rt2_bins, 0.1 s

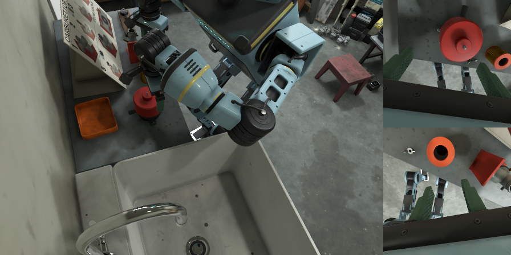R 355 -126 141, -1 0 -100, 35 -94 0, 48. L 482 73 158, -5 -11 -99, -30 -95 12, 110. Base. Camera 782 568 878, -37 -38 -85, -78 62 6

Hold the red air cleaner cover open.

0 128 128 128 128 128 128 143 127 122 129 133 124 126 0 128 128 128
